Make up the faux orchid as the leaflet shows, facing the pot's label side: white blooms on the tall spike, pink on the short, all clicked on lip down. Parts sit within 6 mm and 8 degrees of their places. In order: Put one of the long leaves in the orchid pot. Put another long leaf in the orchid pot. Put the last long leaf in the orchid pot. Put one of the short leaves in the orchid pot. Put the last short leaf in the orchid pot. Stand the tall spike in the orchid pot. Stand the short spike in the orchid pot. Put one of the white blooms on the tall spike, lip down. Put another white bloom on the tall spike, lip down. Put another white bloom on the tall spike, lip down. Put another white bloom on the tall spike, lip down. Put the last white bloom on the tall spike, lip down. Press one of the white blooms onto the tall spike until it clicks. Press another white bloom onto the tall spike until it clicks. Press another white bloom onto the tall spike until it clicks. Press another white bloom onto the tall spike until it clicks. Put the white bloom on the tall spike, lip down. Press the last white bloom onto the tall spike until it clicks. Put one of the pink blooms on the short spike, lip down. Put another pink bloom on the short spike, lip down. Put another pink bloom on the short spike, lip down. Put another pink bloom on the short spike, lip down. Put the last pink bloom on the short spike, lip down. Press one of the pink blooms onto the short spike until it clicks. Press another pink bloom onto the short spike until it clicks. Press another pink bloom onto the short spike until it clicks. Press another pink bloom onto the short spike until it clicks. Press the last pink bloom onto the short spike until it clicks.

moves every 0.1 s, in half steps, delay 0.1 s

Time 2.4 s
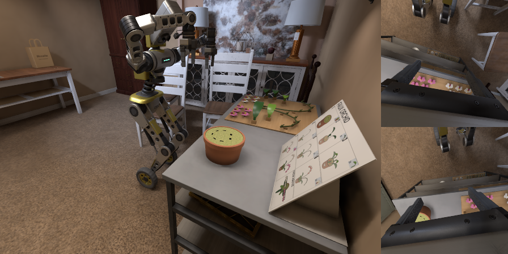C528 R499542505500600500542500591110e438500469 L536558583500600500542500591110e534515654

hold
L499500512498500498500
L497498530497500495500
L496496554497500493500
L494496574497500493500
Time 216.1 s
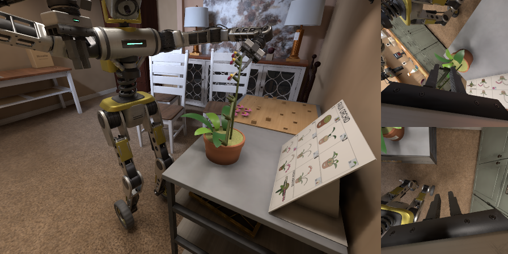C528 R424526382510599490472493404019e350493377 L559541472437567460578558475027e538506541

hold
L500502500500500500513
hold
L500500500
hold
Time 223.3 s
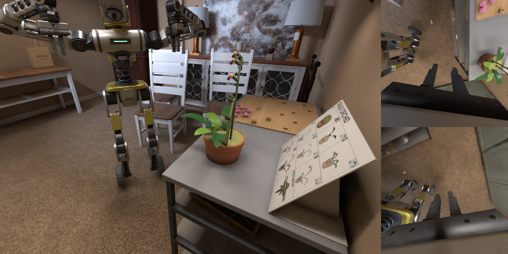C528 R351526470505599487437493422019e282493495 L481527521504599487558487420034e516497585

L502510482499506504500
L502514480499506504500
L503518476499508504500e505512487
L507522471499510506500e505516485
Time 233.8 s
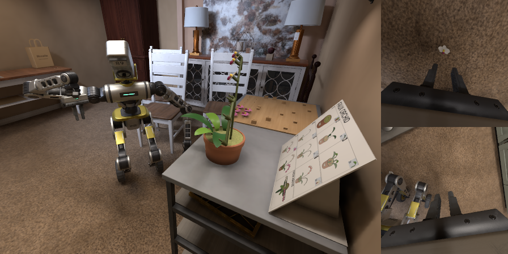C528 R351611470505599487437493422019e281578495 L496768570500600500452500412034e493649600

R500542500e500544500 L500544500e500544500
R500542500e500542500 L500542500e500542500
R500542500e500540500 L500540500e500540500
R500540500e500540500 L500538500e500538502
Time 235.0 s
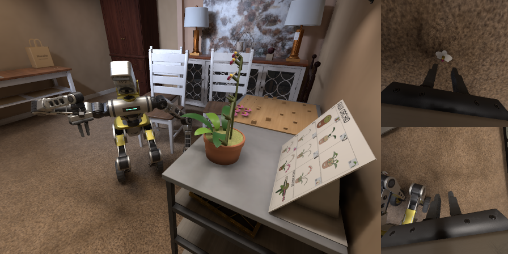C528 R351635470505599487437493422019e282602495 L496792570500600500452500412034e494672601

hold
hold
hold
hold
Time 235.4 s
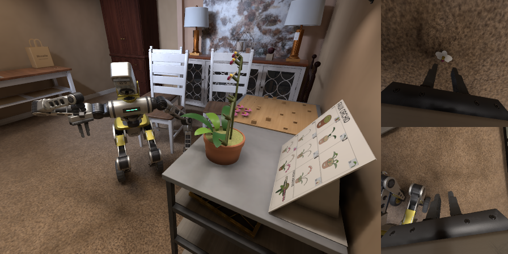C528 R351635470505599487437493422019e282602495 L496792570500600500452500412034e494672601

L500510502493502496494
L499520504484502490500
L498528508476502487500
L498530508471504483500
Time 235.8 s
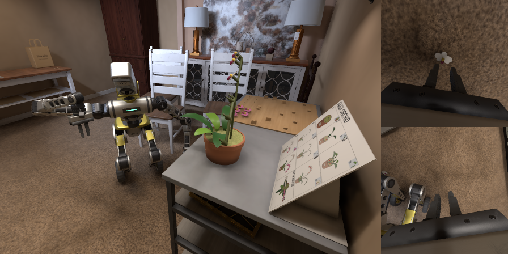C528 R351635470505599487437493422019e282602495 L496796571506599490451494413028e490675604

L498530510471504483500
L499526512475502484500
L500518510482502488500
L500512508490502492500
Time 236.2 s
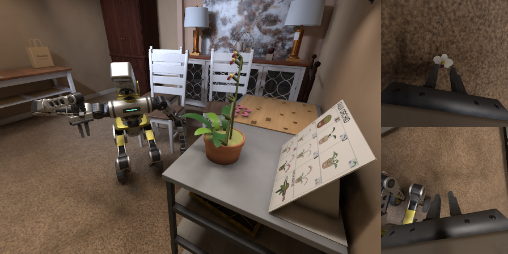C528 R351635470505599487437493422019e282602495 L496801573515595472448484416028e475681610

hold
L500502500498500498500
hold
hold
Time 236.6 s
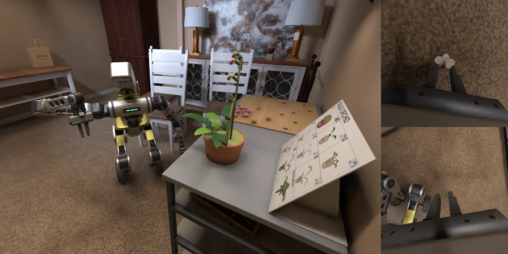C528 R351635470505599487437493422019e282602495 L496802573517594470447483417028e473683610

L503522495
L504540491
L505540487
L506530491
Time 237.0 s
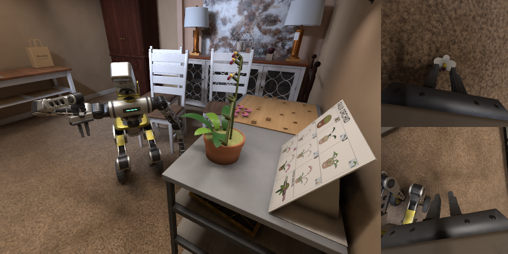C528 R351635470505599487437493422019e282602495 L497809571517594470447483417028e472687601

L505516495500500500500
hold
hold
L500500500500500500472
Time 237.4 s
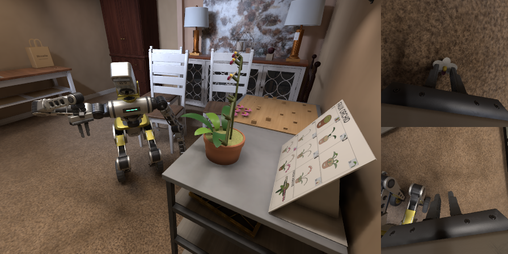C528 R351635470505599487437493422019e282602495 L497810571517594469447483417028e472689597

hold
hold
hold
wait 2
L500482500
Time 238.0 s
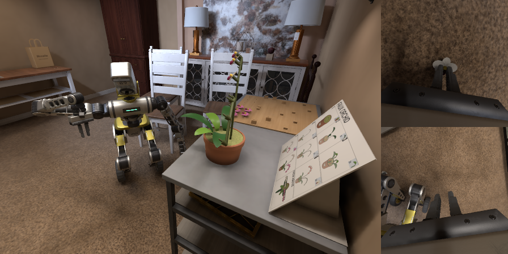C528 R351635470505599487437493422019e282602495 L497810571517594469447483417010e472689597

L500462500
L502454500509498506500
L499460496518498512500e538464533
L497462495525498516500e546466514
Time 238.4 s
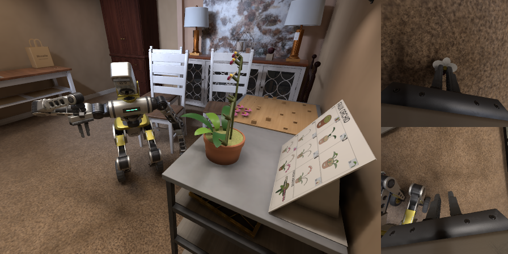C528 R351635470505599487437493422019e282602495 L498803571515595474448485416010e477682607

L495462497527498518500e551468499
L496466499527496516500e552472489
L496472499524496513500
L496478499518498510500
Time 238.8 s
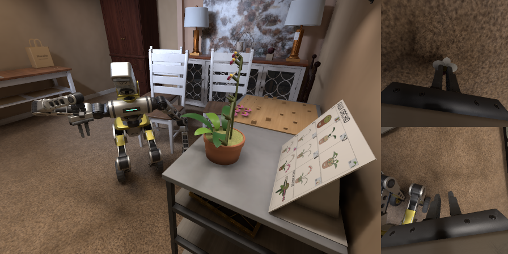C528 R351635470505599487437493422019e282602495 L497795570503600495451497413010e487676606

L498484498511500507500
L500494500505500503500
L500498500502500502500
L500500500
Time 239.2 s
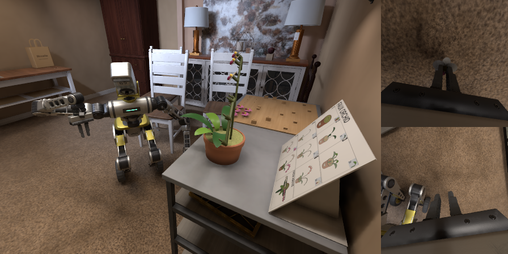C528 R351635470505599487437493422019e282602495 L496792570500600500452500413010e489675605

hold
hold
R500496500e500494500 L500496500e498496500
R500486500e500484500 L500486500e498486500
R500474500e500474500 L500474500e500474500
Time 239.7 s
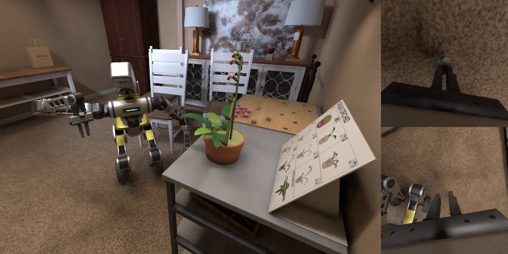C528 R351635470505599487437493423019e282600495 L496792570500600500451500413010e489673605

R500464500e500466500 L500466500e500464500
R500456500e500458500 L500456500e502456502
R500448500e502454500 L500448500e505450505
R500450500e502456500 L500450500e505452505
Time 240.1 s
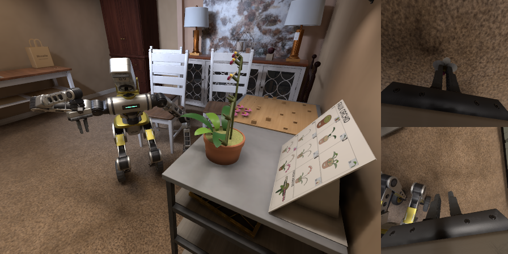C528 R351626470505599487437493422019e282592495 L496783570500600500451500413010e490664606

R500460500e500460500 L500458500e500458500
R500460500e500458500 L500458500e498458500
R500458500e500456500 L500458500e500456500
R500456500e500458500 L500458500e502456500
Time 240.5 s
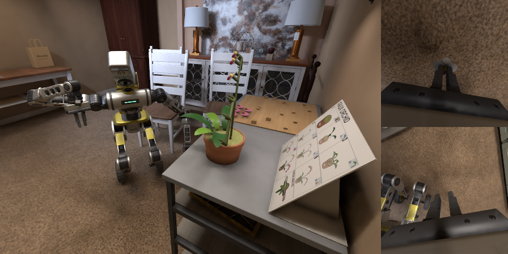C528 R351616470505599487437493422019e282583495 L496773570500600500451500413010e490655606

R500460500e500460500 L500460500e500460500
R500462500e500460500 L500462500e498460500
R500460500e500458500 L500460500e498460500
R500456500e500458500 L500456500e500456500
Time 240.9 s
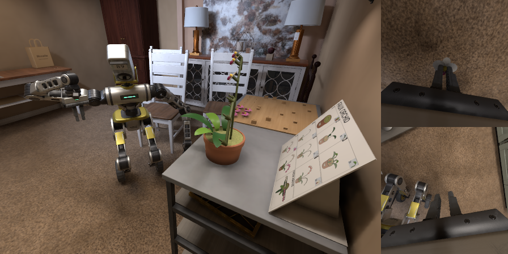C528 R351608470505599487437493422019e282574495 L496765570500600500451500413010e490646606

R500456500e500456500 L500456500e502456500
R500460500e500460500 L500460500e500460500
R500460500e500460500 L500460500e500460500
R500460500e500460500 L500460500e498460500
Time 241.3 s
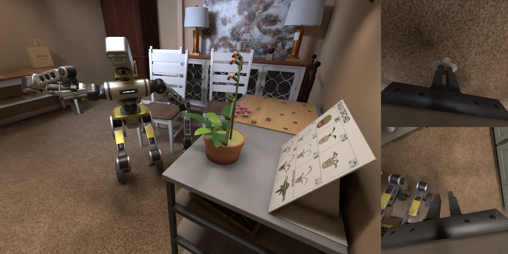C528 R351597470505599487437493422019e282565495 L496755570500600500451500413010e490637606

R500458500e500458500 L500458500e500458500
R500458500e500458500 L500458500e500458500
R500460500e500460500 L500460500e500458500
R500460500e500460500 L500460500e500460500
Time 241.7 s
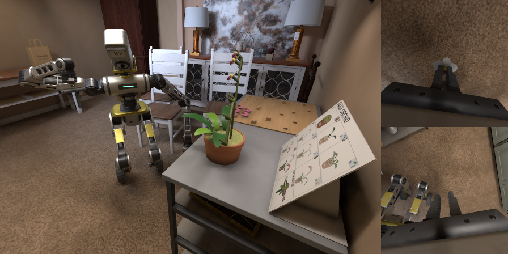C528 R351590470505599487437493422019e282556495 L496747570500600500451500413010e490628606

R500462500e500460500 L500460500e500460500
R500466500e498462500 L500466500e497464497
R500476500e498468500 L500476500e494472492
R500486500e498480500 L500486500e495484495
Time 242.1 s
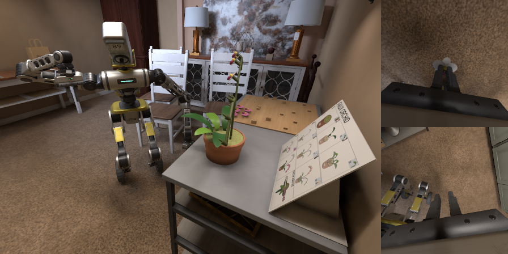C528 R351582470505599487437493422019e282548495 L496739570500600500452500413010e489621605

Le498494498
hold
hold
R500496500 L500498500
R500490500e500492500 L500490500e502492500
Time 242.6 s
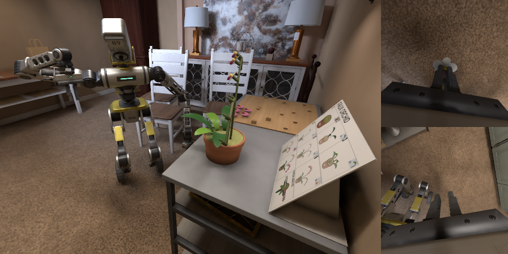C528 R351581470505599487437493423019e282547495 L496738570500600500451500413010e489620605

R500480500e500480500 L500480500e500480500
R500470500e500470500 L500470500e500470500
R500462500e500462500 L500462500e500462500
R500452500e500456500 L500452500e503454503
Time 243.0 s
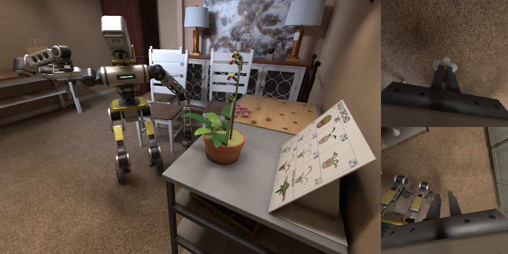C528 R351575470505599487437493422019e282541495 L496732570500600500451500413010e489614605

R500446500e502452500 L500446500e505450505
R500450500e502454500 L500450500e503452505
R500456500e500458500 L500456500e502456502
R500462500e500460500 L500462500e500460500
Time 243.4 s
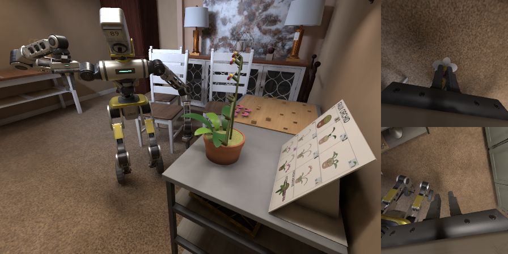C528 R351564470505599486437493422019e282532495 L496721570500600500451500413010e490604606

R500462500e500460500 L500460500e500460500
R500460500e500460500 L500460500e498460500
R500458500e500458500 L500458500e500458500
R500460500e500460500 L500460500e500460498
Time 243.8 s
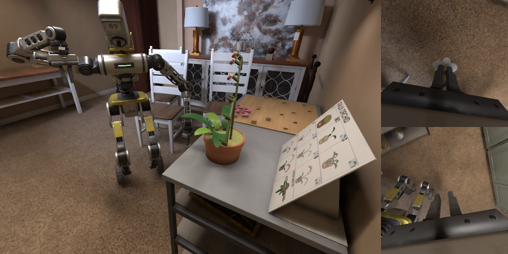C528 R351556470505599487437493422019e282523495 L496713570500600500451500413010e490595606

R500458500e500460500 L500458500e500458500
R500458500e500458500 L500458500e500458500
R500460500e500458500 L500460500e500458500
R500460500e500460500 L500460500e500460500
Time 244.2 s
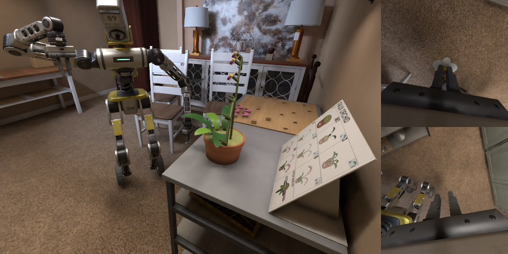C528 R351548470505599487437493423019e282514495 L496705570500600500451500413010e490586606

R500458500e500460500 L500458500e500458502
R500458500e500460500 L500458500e500458500
R500458500e500458500 L500458500e500458500
R500460500e500458500 L500460500e500458500
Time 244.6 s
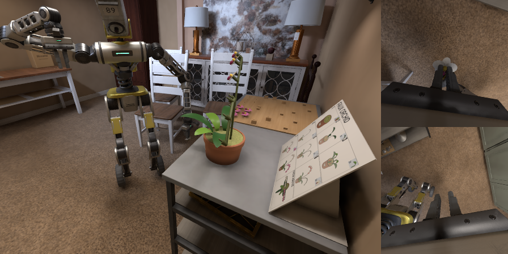C528 R351539470505599487437493422019e282505495 L496696570500600500451500413010e490578606

R500460500e500458500 L500460500e500460500
R500462500e500460500 L500462500e498462500
R500462500e500462500 L500464500e498462498
R500468500e498464500 L500468500e497466495
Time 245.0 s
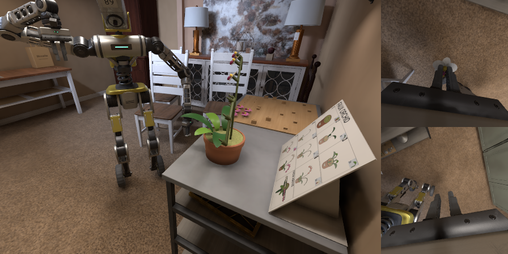C528 R351530470505599487437493422019e282497495 L496687570500600500451500413010e490569606

R500478500e498470502 L500476500e495474493
R500488500 Le495486497
R500496500 L500496500
hold
